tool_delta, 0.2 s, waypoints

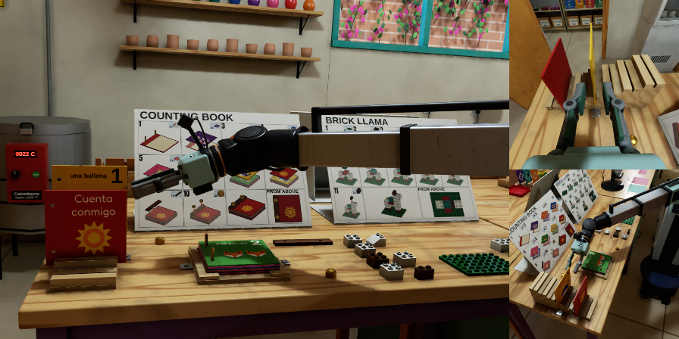R -203 204 896, -91 34 -22, -24 0 97, 26. Camera 1202, 1 17 98, 100 -5 0

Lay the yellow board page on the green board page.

R500500528500500500500
